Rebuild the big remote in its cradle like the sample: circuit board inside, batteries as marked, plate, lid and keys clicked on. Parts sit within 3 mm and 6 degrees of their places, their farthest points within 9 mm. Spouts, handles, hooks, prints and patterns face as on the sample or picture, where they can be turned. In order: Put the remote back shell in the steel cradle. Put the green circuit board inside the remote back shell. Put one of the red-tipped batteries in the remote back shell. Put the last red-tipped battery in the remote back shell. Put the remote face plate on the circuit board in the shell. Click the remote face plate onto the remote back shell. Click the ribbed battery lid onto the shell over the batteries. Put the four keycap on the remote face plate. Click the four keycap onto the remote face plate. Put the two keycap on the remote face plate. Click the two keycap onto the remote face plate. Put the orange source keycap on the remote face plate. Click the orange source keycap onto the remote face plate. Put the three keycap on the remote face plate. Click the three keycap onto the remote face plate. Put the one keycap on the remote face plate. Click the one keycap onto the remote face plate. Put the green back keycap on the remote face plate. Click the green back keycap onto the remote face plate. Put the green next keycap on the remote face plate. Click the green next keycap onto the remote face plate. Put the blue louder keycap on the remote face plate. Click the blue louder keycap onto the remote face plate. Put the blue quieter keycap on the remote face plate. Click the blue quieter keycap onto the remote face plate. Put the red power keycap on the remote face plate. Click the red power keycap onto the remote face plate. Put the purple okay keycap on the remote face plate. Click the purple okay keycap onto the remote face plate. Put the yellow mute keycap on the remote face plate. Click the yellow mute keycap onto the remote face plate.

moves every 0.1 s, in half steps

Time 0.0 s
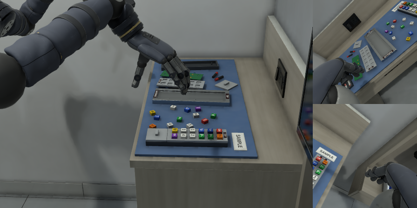C527 R499599467500600500598500480096t515488623i521606624m504606625r487607622l472604602e431566405 L447601590500600500402500520096t515512623i521394624m504394625r487393622l472396602e372605625

hold
B504500502
B515500508
B529500516
B542501524
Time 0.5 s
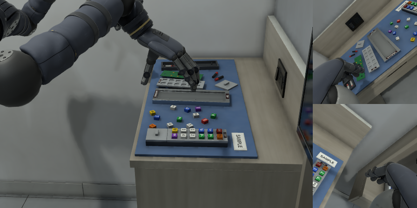C527 R507598470501600500599500483096t515488623i521606624m504606625r487607622l472604602e439566406 L452600592500600500401500517096t515512623i521394624m504394625r487393622l472396602e375605624

L508504501 B552501529
R506504502 B558502532
B560502533
B558502531
B551501526
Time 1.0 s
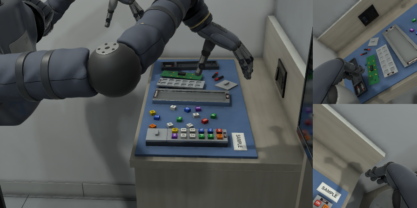C527 R541599485500600500600500495096t515488623i521606624m504606625r487607622l472604602e479566413 L471601599500600500400500505096t515512623i521394624m504394625r487393622l472396602e389605622

B542501522
R494496499 B530501517
R492494498 L494498499 B515500509
hold
hold
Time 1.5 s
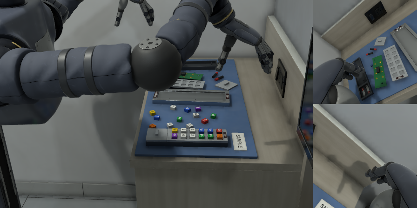C527 R551599491500600500600500500096t515488623i521606624m504606625r487607622l472604602e496566417 L477601602500600500400500501096t515512623i521394624m504394625r487393622l472396602e396605621

L496496498
hold
hold
hold
hold
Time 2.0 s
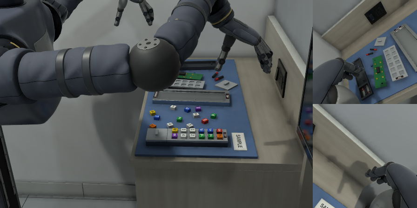C527 R551599491500600500600500499096t515488623i521606624m504606625r487607622l472604602e496566417 L477601602500600500400500501096t515512623i521394624m504394625r487393622l472396602e396605621

hold
Lr500502501
Li501500500m501500500r500525500l501510505
Li502500500m502500500r501555484l504540505
Li502500500r502559458l507562483
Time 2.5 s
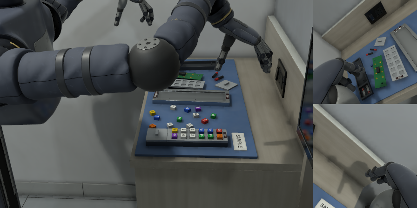C527 R551599491500600500600500499096t515488623i521606624m504606625r487607622l472604602e496566417 L477601602500600500400500501096t515512623i523395624m505394625r488437614l475425610e396605621

Lr502536446l506551456
Lr501511463l503523457
Ll500501477
Ll500499494
L504502502500502500500t500495501i500508501m500505500r501500499l500499496
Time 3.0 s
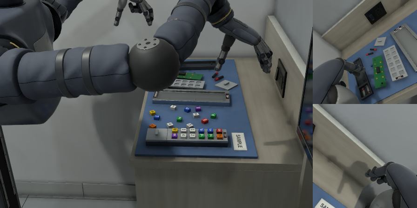C527 R551599491500600500600500499096t515488623i521606624m504606625r487607622l472604602e496566417 L477601602500600500400500501096t515512623i523395624m506394625r490460567l478461563e396605621

L520510509500514500500t500488501m500512500
L538520518500530500500t500492501i501507500m500512500r500500499
L559530529500544500500t500494500i501505500m500505500
L574538535500556500500t500495500i500503500m500501500
L581542539501562498500t500486501i499507501m500506500r500500498l501500498
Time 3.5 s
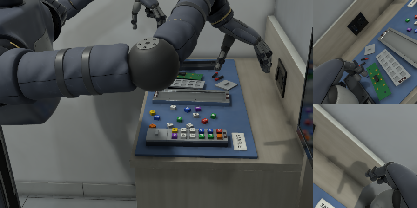C527 R551599491500600500600500499096t515488623i521606624m504606625r487607622l472604602e496566417 L491608609499600500407499538078t515499624i524406625m506405625r490460566l478461560e401600624

L584542538501562498500t500499500i500501500m500501500r501500500l501500500
L584542538501564498500t500503500r500500501
L586542539498564499500r500500501
L585542541498564499500
L580542541501560498500e632378482
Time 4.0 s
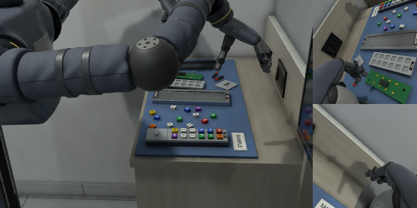C527 R551599491500600500600500499096t515488623i521606624m504606625r487607622l472604602e496566417 L514620620498600499444500583078t515499625i524407625m506406625r490460566l479461560e424574628

L573538537502554496500e640422463
L565538530501550498500
L552538521499544497500e635490443
L531534510499532497500e598492448
L512516507502516496500e545494472
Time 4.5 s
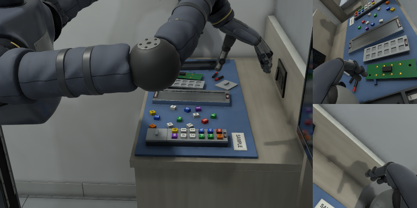C527 R552599491500600500600500499096t515488623i521606624m504606625r487607622l472604602e496566417 L527630626499600499480500598078t515499625i524407625m506406625r490460566l479461560e459564616

L501500503e511494492
hold
hold
hold
hold
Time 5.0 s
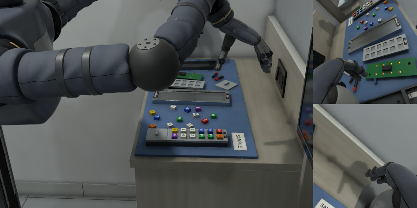C527 R551599491500600500600500499096t515488623i521606624m504606625r487607622l472604602e496566417 L527630626500600500481500598078t515499625i524407625m506406625r490460566l479461560e460563615

hold
hold
hold
R484500483 L495496497500484500500
R468498462 L490492497502468501500e440490532
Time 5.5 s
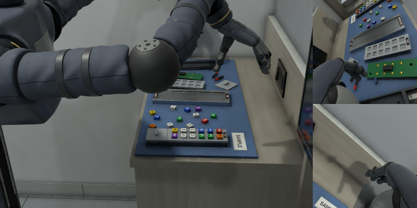C527 R549599489500600500600500499096t515488623i521606624m504606625r487607622l472604602e496566415 L527630626500600500473500596078t515499625i524407625m506406625r490460566l479461560e458562616

R451494440 L485486494500458500500
R438492426 L483482493500452500500
R432494419 L482482491500444500500
R433496417 L482484491500440500500
R431494418 L480484491500436500500e400546530
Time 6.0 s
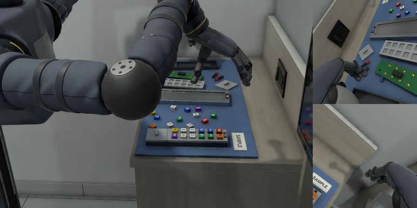C527 R532598468501600500600499499096t515488623i521606624m504606625r487607622l472604602e487567394 L522625624499600501430499571078t515499625i524407625m506406625r490460566l479461560e436561625

R430494419 L478482490500434500500e406588527
R433494421 L482480488500434500500
R437494423 L485480490500434500500
R438496421 L484480492500432500500
R436496420 L480480494500428500500
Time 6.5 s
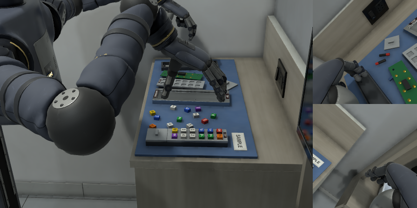C527 R514596447500600500600500499096t515488623i521606624m504606625r487607622l472604602e471568373 L517620621500600499401500517078t515499625i524407625m506406625r490460566l479461560e418590628

R432494419 L479480493502428501500
R431494418 L479480493502430501500e489504499
R432494419 L481482492500432500500
R432496419 L482484491500436500500
R432496419 L484484492500442500500
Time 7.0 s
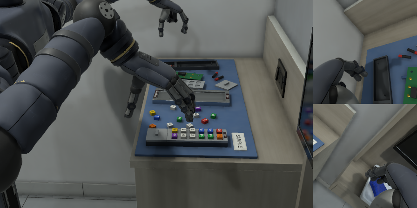C527 R496595425500600500600500499096t515488623i521606624m504606625r487607622l472604602e442571356 L512615619500600500411500455078t515499625i524407625m506406625r490460566l479461560e415593627

R432494419 L485484494499448502500
R434494420 L487488495499454502500
R438494421 L489490494500460500500
R448494436 L493492496500474500500
R461496454e419520511
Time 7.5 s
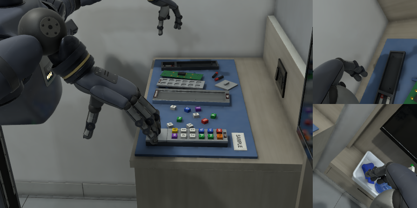C527 R479593405501600500600499500096t515488623i521606624m504606625r487607622l472604602e405576352 L509612617500600500431500428078t515499625i524407625m506406625r490460566l479461560e419584629

R479500475e460516508
hold
hold
hold
hold
L500502500
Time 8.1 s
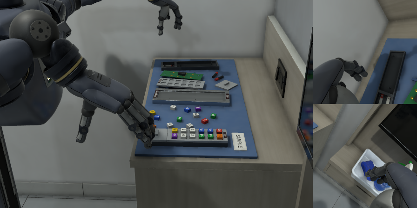C527 R478593403500600500600500500096t515488623i521606624m504606625r487607622l472604602e399578353 L509612617500600500431500428078t515499625i524407625m506406625r490460566l479461560e419584629

L501504503500498500500
L500506504497496501500
L500510504496494500500
L501514507496492500500
L502518508495490502500e503510499
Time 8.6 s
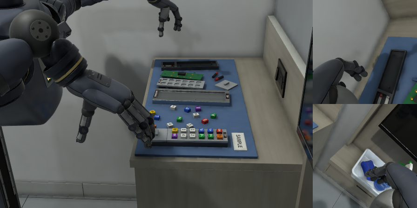C527 R478593403500600500600500499096t515488623i521606624m504606625r487607622l472604602e400578353 L509615618500600497434498425078t515499625i524407625m506406625r490460566l479461560e419585629

L502520508494488503500e507510499
R500500500 L504524509493488501500e505512498
L504528509492486502500e505516498
L505530507490486502500e511516497
L508532506490484502500e513514498
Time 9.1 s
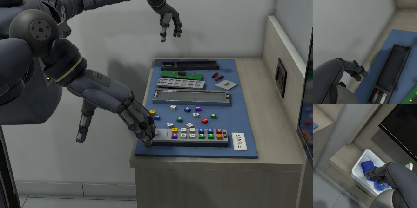C527 R478593403500600500600500499096t515488623i521606624m504606625r487607622l472604602e399578353 L511621621499599490444491418078t515499625i524407625m506406625r490460566l479461560e421588628

L510534503492484502500e515516497
L512534502492484502500
L513536500491484504500e521516495
L514536499493482505500e525514495
L518534496495482504500e528510494
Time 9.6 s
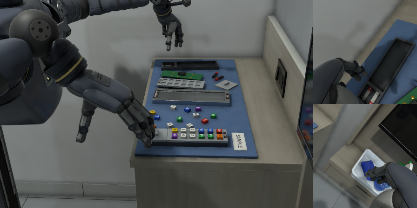C527 R478593403500600500600500499096t515488623i521606624m504606625r487607622l472604602e399578353 L514631621498598481458482411078t515499625i524407625m506406625r490460566l479461560e427592627

L521530495496484503500e531508494
L522528493498486504500e531504494
L521526495498486504500e533502493
L522522496500486504500e533498493
L522518496503486504500e535492494
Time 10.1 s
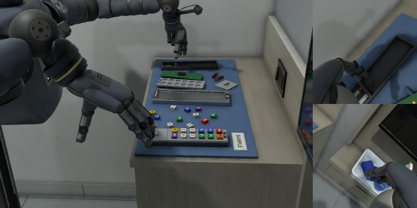C527 R478593403500600500600500499096t515488623i521606624m504606625r487607622l472604602e399578353 L520639619497598479471479407078t515499625i524407625m506406625r490460566l479461560e435594625

L523512499505486503500e533492493
L522506501508486502500e533488493
L520502504508488502500e533482493
L519498508509488500500e529484493
L518496509509488500500e526482494
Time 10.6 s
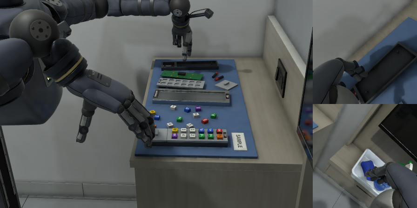C527 R478593403500600500600500499096t515488623i521606624m504606625r487607622l472604602e399578353 L526640620497599485484485402078t515499625i524407625m506406625r490460566l479461560e444590623

L516492513511488501500e526478494
L515488515512488499500e522482493
L513488514510490498500e519482494
L510488515510492498500e516482495
L509486514510492498500e514482496
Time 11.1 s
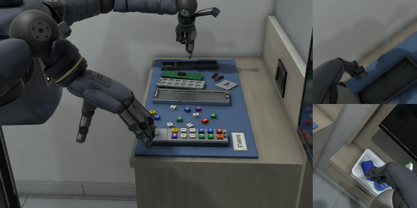C527 R478593403500600500600500499096t515488623i521606624m504606625r487607622l472604602e399578353 L530637624499600495494495400078t515499625i524407625m506406625r490460566l479461560e450585621

L507488513507494499500e511484497
L506490510505494498500e508486498
L505492507505496498500
L502494505
hold
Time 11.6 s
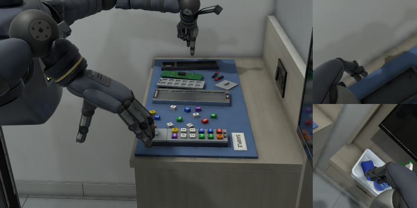C527 R478593403500600500600500499096t515488623i521606624m504606625r487607622l472604602e399578353 L531635627500600500498500400078t515499625i524407625m506406625r490460566l479461560e452582621

hold
hold
L499518502498500499500
L498540504496500500500
L497562505
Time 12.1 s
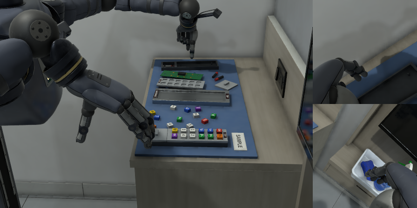C527 R478593403500600500600500499096t515488623i521606624m504606625r487607622l472604602e399578353 L531640628500600498498498400078t515499625i524407625m506406625r490460566l479461560e451583621

L497572505496500500500
L498562504496500500500
L499544502496498500500
L500522500
L500506500
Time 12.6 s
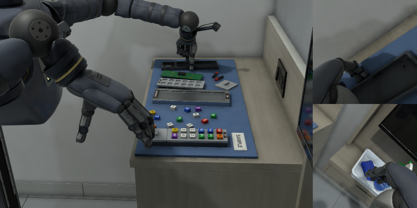C527 R478593403500600500600500499096t515488623i521606624m504606625r487607622l472604602e399578353 L531652628500600495499495400078t515499625i524407625m506407625r490460566l479461560e452587620

hold
L500504500m501500500
Lt500497500i500505500m501504500
L498498499504502500500t500496500m500505500
L499492497509502500500i500505500m500506501
L501492498507500499500t500496500i500505500m500505500
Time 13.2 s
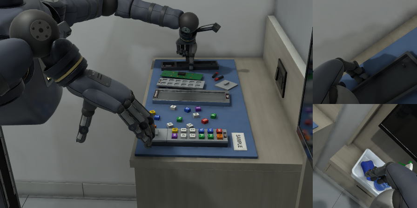C527 R478593403500600500600500499096t515488623i521606624m504606625r487607622l472604602e399578353 L530652628500600500498500400069t515496625i524412625m506412625r490460566l479461560e452587620

L501496498t500496500i500505500m500505500
Li500505500m500505500
Lt500497500i500505500m500505500
Lt500496500i500505500m500505500
Lt500501500i500501500m500501500
Lt500492500i499503500m500503500r500500499l500500499
Lt501483499i499507500m500506499r500500497l500500497
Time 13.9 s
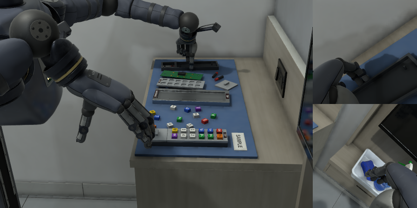C527 R478593403500600500600500499096t515488623i521606624m504606625r487607622l472604602e399578353 L530651628500600500499500400060t515493625i524418625m506418625r490460566l479461560e452587620

Lt501477497i499510499m500510498
L500496500r500500497l501500497
L499478497t501478497i499513498m500512497r500500497l501500497
L498458490r500500497e498480504
L498456458500502500500r500500497l500500498
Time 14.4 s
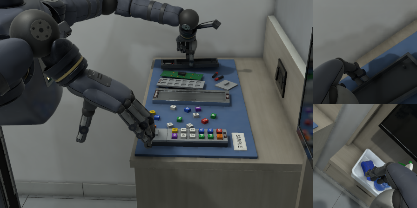C527 R478593403500600500600500499096t515488623i521606624m504606625r487607622l472604602e399578353 L530647627500600500498500400057t515491624i523419625m507419625r490460561l479461555e452585620

L496468423500504500500t501477497r500500497l500500498
L495484404500506500500
L494494397499506502500r500499498l500499498
L495500395499506502500
L495500395500506500500
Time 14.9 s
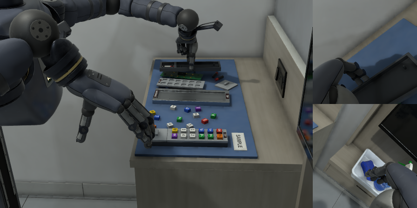C527 R478593403500600500600500499096t515488623i521606624m504606625r487607622l472604602e400578353 L529643602500600500494500400057t515491624i523419625m507419625r491459557l479460552e458586617

L495500395500506500500r499499499l500499499e542506472
L495500395499506502500e547504466
L493500394499504502500e553498460
L492500396500504500500r500498499l500499499e554484458
L496500398500506500500e557468453
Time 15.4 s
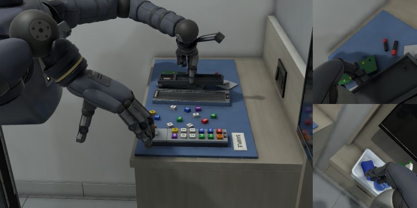C527 R478593403500600500600500499096t515488623i521606624m504606625r487607622l472604602e399578353 L527643574500600500489500401057t515491624i523419625m507419625r490458556l478458551e471585608

L496504405499506502500e558462447
L496514432e541470456
Re497500501 L497520460e526480473
L498516483
hold
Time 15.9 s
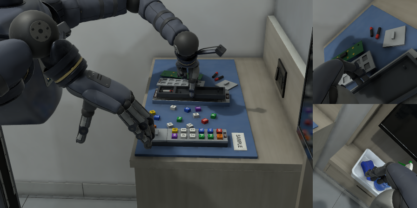C527 R478594403500600500600500499096t515488623i521606624m504606625r487607622l472604602e399578353 L526646558500600500486500401057t515491624i523419625m507419625r490457556l478458551e481579598

hold
hold
L501500503
L502504505
L502508505
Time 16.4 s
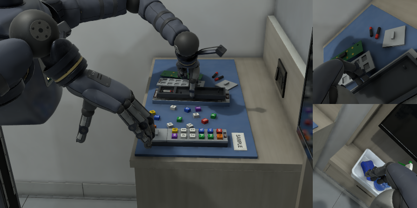C527 R478593403500600500600500499096t515488623i521606624m504606625r487607622l472604602e400578353 L526647558500600500486500401057t515491624i523419625m507419625r490457556l478458551e481579598

L501510503
L500510500
L500510500
hold
L500502500
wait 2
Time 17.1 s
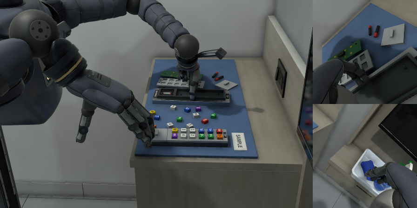C527 R478593403500600500600500499096t515488623i521606624m504606625r487607622l472604602e399578353 L527649559500600500486500401057t515491624i523419625m507419625r490457556l478458551e481580598

Lt501488499i500506499m499506499
L500500500t501500500i500501500m500501500
Lt500501500i500498500m500498500
L500498500t500502500i500497500m500497500
L500492500t500502500i500496500m500496500
L500484500t500507500i500491500m500492500r500501502l500501501
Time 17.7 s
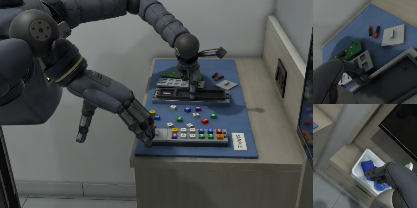C527 R478593403500600500600500499096t515488623i521606624m504606625r487607622l472604602e399578353 L527648559500600500486500401064t515495624i524415625m506415625r490457556l478458551e481580598

L500476500t500504500r500503504l501503503
L499472502m500495500r500501505l500501504e498476504
L499480502r500501503l500501503e502478501
L500492500r500500502l501501506e498490499
Lr500500502e501498498
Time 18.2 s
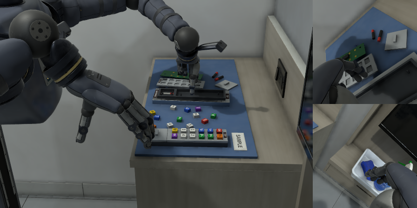C527 R478594403500600500600500499096t515488623i521606624m504606625r487607622l472604602e399578353 L527643559500600500486500401074t515498624i524409625m506409625r490459561l479461557e481576598

Lr500500502
Lr500500502
L499500502t500495500i500506500m500504500r500501504
L497500510500502500500t500487500i500513500m500512500r500501503
L497500519i500513500m500512500
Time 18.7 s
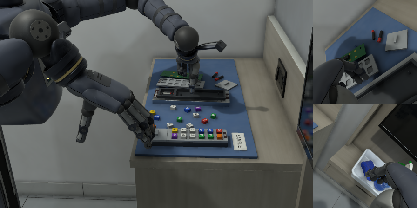C527 R478593403500600500600500499096t515488623i521606624m504606625r487607622l472604602e399578353 L526643560500600500485500401058t515490624i524418625m506417625r490460566l479461559e480576599

L496500529500504500500t500488500i500513500m500512500
L495500538t500490500i500512500m500512500
L493500546500504500500t500491500i500504500m500510500
L492500553500506500500t500496500i500504500m500505500
L492500557501508498500t500497500m500502500
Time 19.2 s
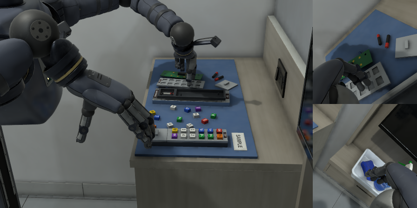C527 R478593403500600500600500499096t515488623i521606624m504606625r487607622l472604602e399578353 L525643572500600500481500402032t515478624i524430625m506431625r490460566l479461559e473576607

L492500557500508500500t500501500i500500501
L490500556500506500500t500494499i500502500m500504500r500500499l500500499e457492534
L492500557500506500500t500498500i500501500m500500501r500499500l500500501
L492498557500506500500t500494499i500504499m500502499l500499500
L491498559500506500500t499500500i500501500m500498500r500500501l500500501
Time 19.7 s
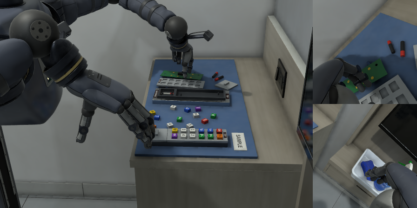C527 R478593403500600500600500499096t515488623i521606624m504606625r487607622l472604602e399578353 L523643588500600500475500403025t515473624i524433625m506433625r490459566l479461560e461575616

L491500559500506500500i500499500
L492502557501506498500i500499500
L491504554501506498500
L492510550500506500500
L494520537500506500500
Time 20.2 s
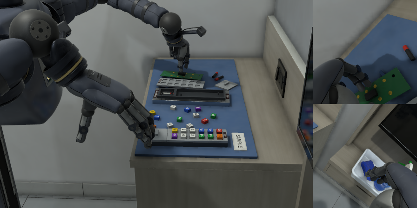C527 R478593403500600500600500499096t515488623i521606624m504606625r487607622l472604602e399578353 L520645602500600500469500405027t515474624i524432625m506431625r490460566l479461560e449576622

L497526523
L499524511500502500500
L501518503
L500512500
Le504496500
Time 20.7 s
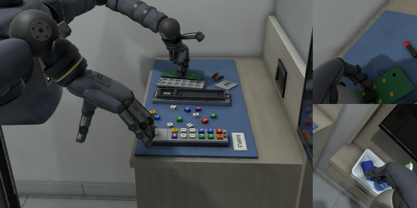C527 R478593403500600500600500499096t515488623i521606624m504606625r487607622l472604602e399578353 L520650604500600500468500405027t515474624i524432625m506432625r490460566l479461560e447578623

hold
hold
L501498498t500497500i500503500m500504500
Lt500496500i500504500m500505500
L499500497i500504500m500505500
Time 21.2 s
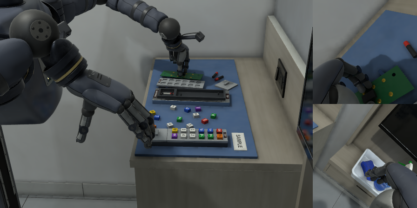C527 R478593403500600500600500499096t515488623i521606624m504606625r487607622l472604602e399578353 L520650604500600500468500405021t515471624i524435625m506435625r490460566l479461560e447577623

Lt500497500i500504500m500505500
L500500500t500497500i500504500m500505500
Lt500497500i500504500m500505500
Lt500497500i500505500m500505500
Lt500497500i500505500m500503500
